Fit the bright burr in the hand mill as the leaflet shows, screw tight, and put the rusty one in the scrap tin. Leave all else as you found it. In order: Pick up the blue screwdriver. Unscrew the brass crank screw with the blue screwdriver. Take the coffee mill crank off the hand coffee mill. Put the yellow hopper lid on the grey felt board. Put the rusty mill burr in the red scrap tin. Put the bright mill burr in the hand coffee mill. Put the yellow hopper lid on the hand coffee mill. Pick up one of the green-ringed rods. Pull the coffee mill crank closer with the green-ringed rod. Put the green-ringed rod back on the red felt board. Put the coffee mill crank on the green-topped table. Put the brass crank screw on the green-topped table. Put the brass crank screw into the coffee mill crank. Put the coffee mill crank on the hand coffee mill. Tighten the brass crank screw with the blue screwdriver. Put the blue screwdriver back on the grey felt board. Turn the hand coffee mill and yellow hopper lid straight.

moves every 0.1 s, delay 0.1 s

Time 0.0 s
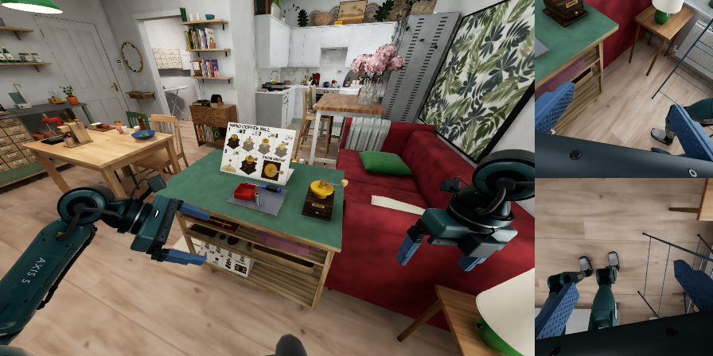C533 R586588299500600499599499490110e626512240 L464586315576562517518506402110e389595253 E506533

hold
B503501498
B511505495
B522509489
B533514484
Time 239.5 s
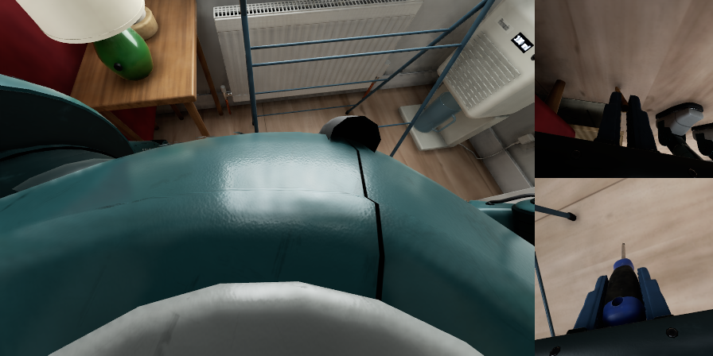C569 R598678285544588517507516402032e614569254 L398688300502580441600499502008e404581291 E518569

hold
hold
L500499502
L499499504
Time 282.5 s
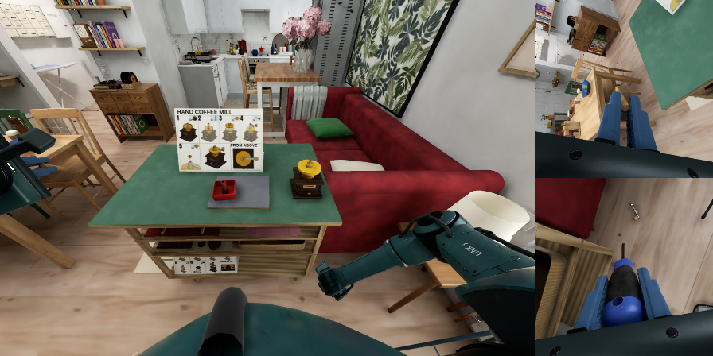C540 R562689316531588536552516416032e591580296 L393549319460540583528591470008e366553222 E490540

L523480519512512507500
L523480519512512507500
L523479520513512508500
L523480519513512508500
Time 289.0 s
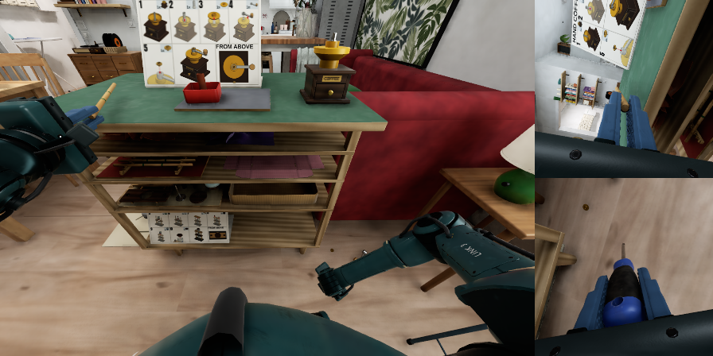C540 R562689316530588536552516416032e591580296 L413532336489500599500600500008e375574237 E490540

R500502500
hold
hold
L501503500501501501500e510517503
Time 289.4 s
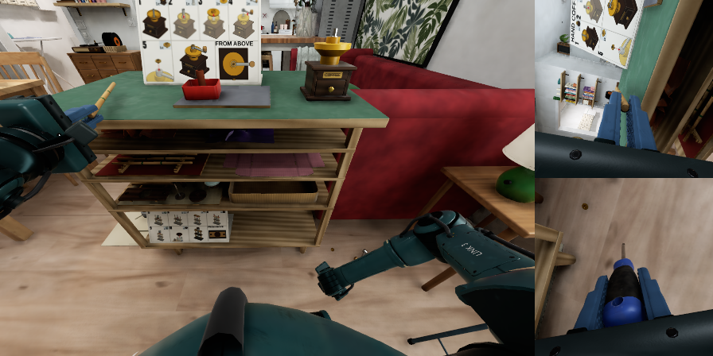C540 R562689316531588536552516416032e591580296 L413532336489500599500600500008e375573236 E490540

L502506500e523536508
L502510500e540552514
L500512499e553557515
L498512499e549545511
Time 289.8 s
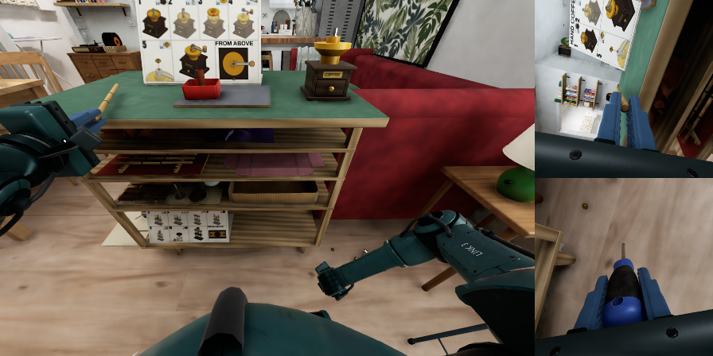C540 R562688316530588536552516416032e591580296 L414535336491500600500600500008e390592241 E490540

L498508500e535528507
L499505500e521515504
L499504500500499500500e513509502
hold
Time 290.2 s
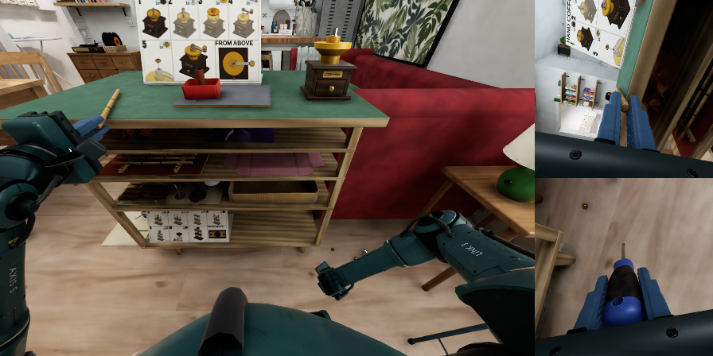C540 R562688316530588536552516416032e591580296 L413538336490499600499600501008e401600243 E490540

hold
L500501500500500500514
L500501500500500500510
hold
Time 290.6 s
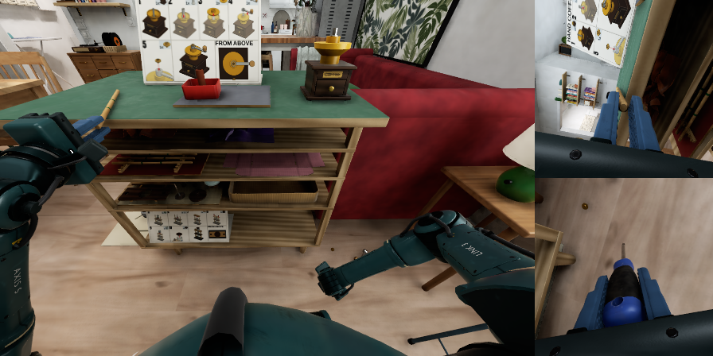C540 R562688316531588536552516416032e591580296 L413538336490499599499600501019e401601243 E490540

hold
hold
L501500500499503499500
L501500500499506499500
L501500500500511500500
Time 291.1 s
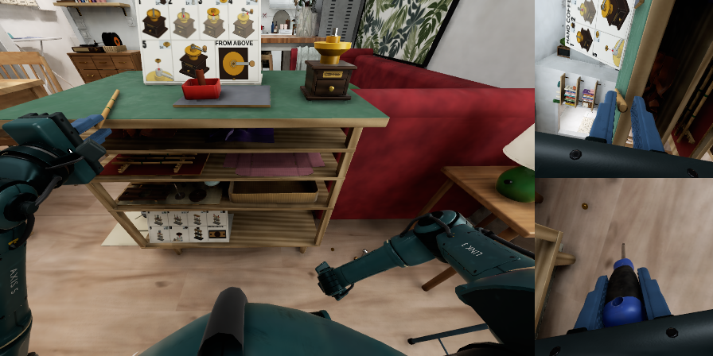C540 R562688316530588536552516416032e591580296 L413538336494500600500600500018e399600242 E490540

L502501499500515500500
L502500498500518500500
L502500498500519500500
L501500498500519500500
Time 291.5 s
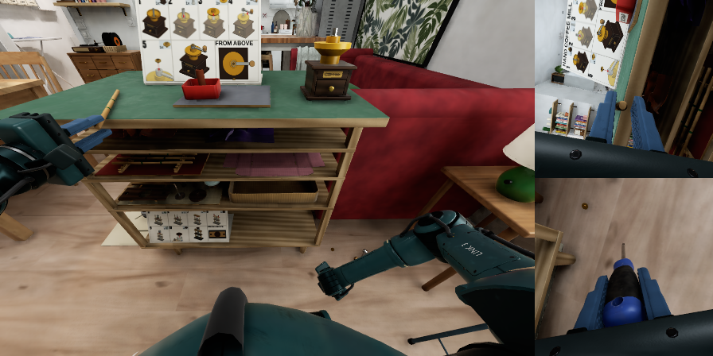C540 R562688316530588536552516416032e591580296 L414538335518500598500600500018e389594233 E490540

L501500498500519500500e480482485
L501499499500519500500
L501500499500519499500
L501500499500519499500
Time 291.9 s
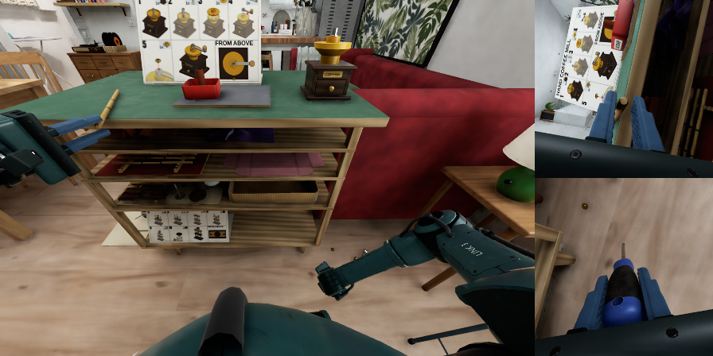C540 R562688316530588536552516416032e591580296 L414538335544500590500600499018e382587229 E490540

L501499498500519500500
L501499498500519500500
L501500499500519500500
L501500499501519500500
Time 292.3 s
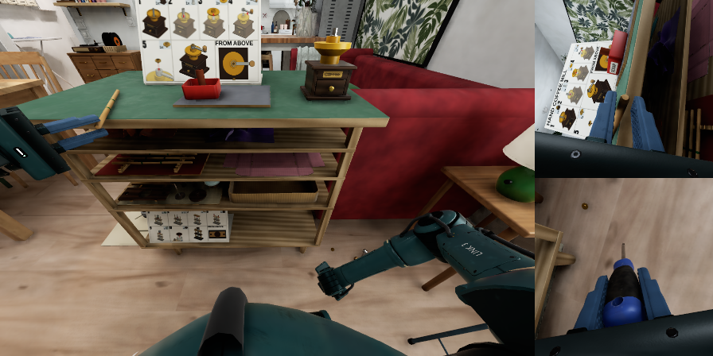C540 R562688316531588536552516416032e591580296 L414538334567500574500600499018e383586236 E490540

L501500499501519500500
L500500499500519500500
L500500500500519500500
L500500500500518500500
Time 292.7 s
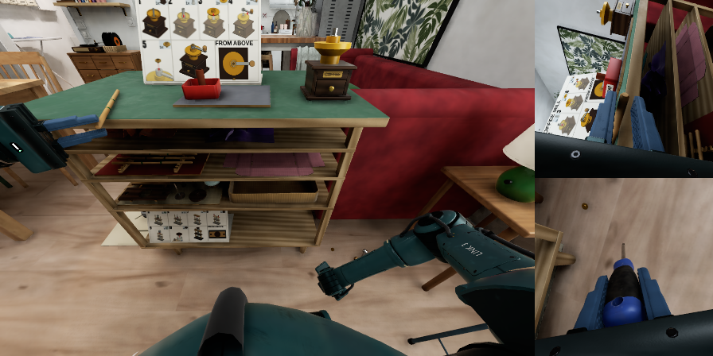C540 R562688316531588536552516416032e591580296 L414538334585500553501600500018e384582246 E490540

L500500500500517500500
L500500500500513500500
L500500500500508500500
L500500500500504500500
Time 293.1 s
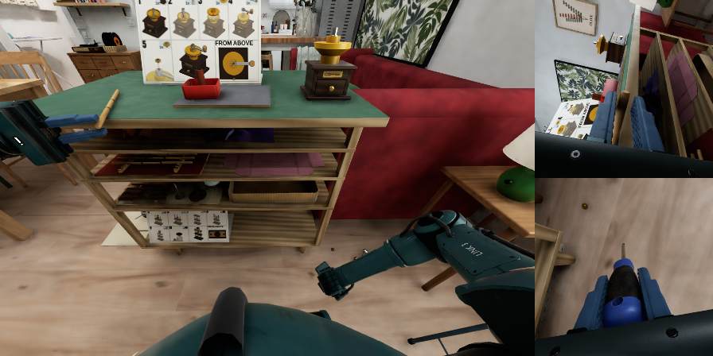C540 R562688316531588536552516416032e591580296 L414538334594499535501600500018e385578255 E490540

hold
L500500500
hold
L500500500
L501500501
L502500501500500501481
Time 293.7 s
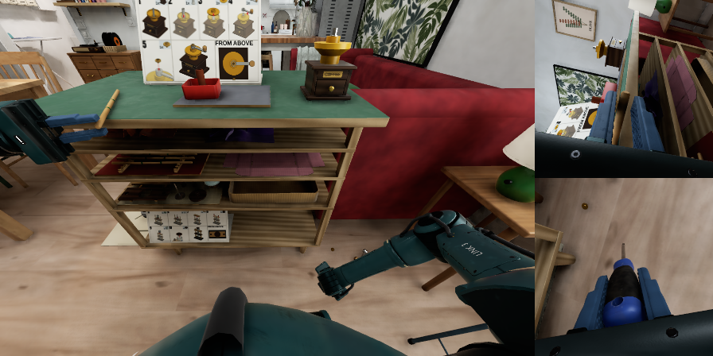C540 R562688316530588536552516416032e591580296 L414538334594499534501600500018e385578255 E490540

hold
L500500500500500500500
hold
hold
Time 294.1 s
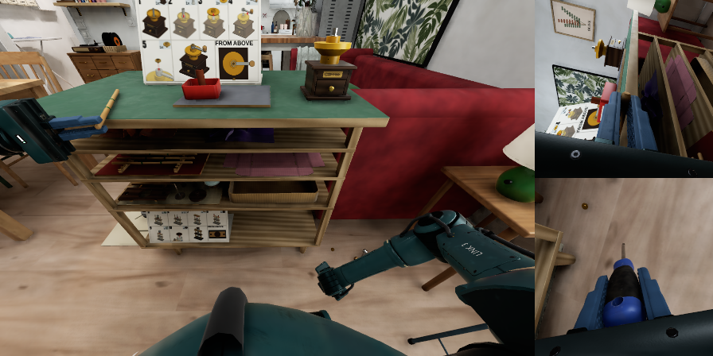C540 R562688316530588536552516416032e591580296 L415538334594500534500600500009e385578255 E490540

hold
L500498500
L500494500
L500489499500499500500
L501487498500497500500
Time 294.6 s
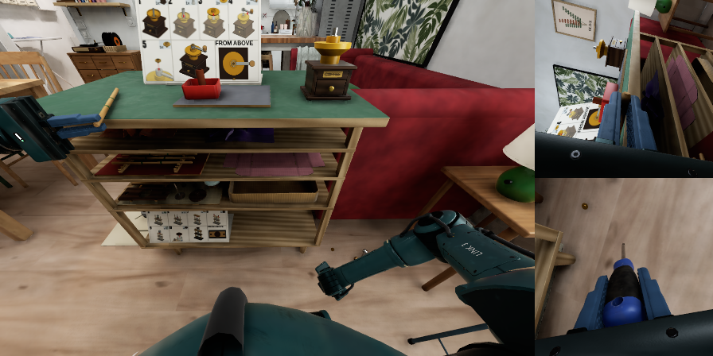C540 R562688316530588536552516416032e591580296 L415535334594500535500600499008e385577256 E490540

L501488496500493500500
L501491493500489500500
L501495490500485500500
L501499488500483500500
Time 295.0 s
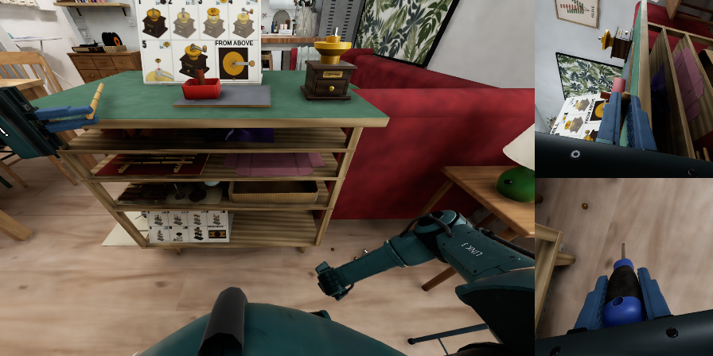C540 R562688316530588536552516416032e591580296 L415532331587500549500600499008e382579248 E490540

L501500487500482500500
L502500489500481500500
L503500492500481500500
L503500495500482500500
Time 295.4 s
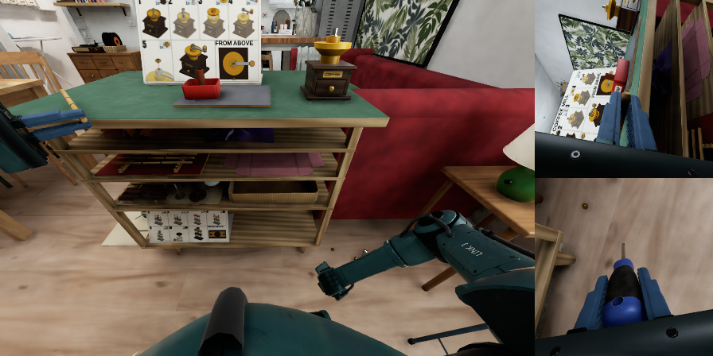C540 R562688316530588536552516416032e591580296 L416532327571500571500600499008e380583233 E490540

L503500499500482500500
L504501501500481500500
L504500502500481500500
L505500502500482500500
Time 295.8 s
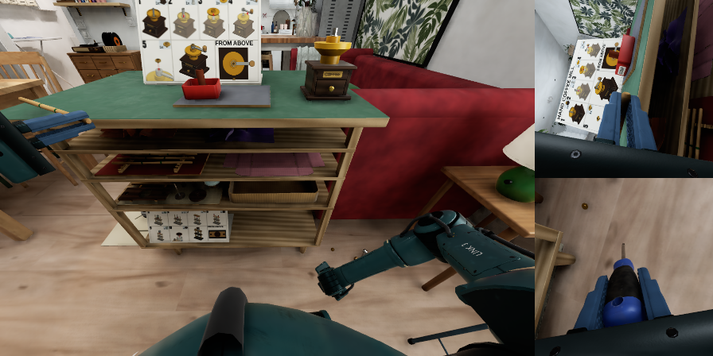C540 R562688316530588536552516416032e591580296 L418532327549500587500600499008e377580223 E490540

L505501502500482500500
L504502502500482500500
L503508503499483500500
L502518505497484500500
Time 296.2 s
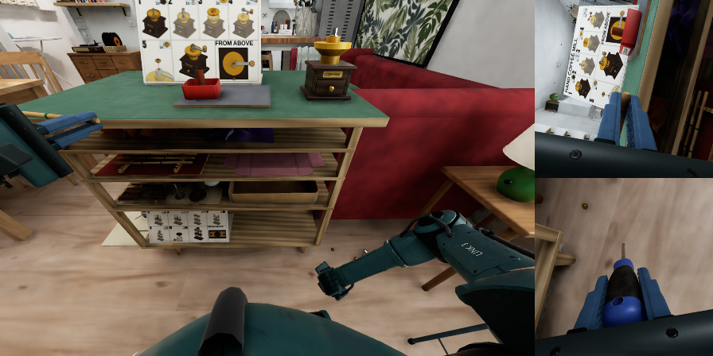C540 R562688316531588536552516416032e591580296 L420533328525501597500600499008e378583225 E490540

L502532508494487500500
L503543511492491500500
L503551514492494501500
L503553516494495501500
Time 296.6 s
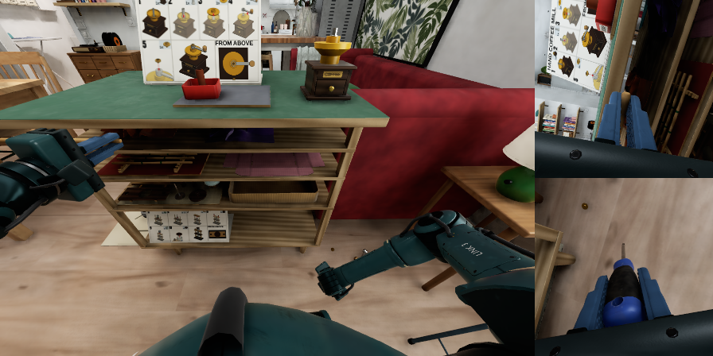C540 R562688316530588536552516416032e591580296 L421550332511510599500599490008e386592228 E490540

L502553518496497500500
L501551521
L500550522499500500500e526521494
L501550522e536526497
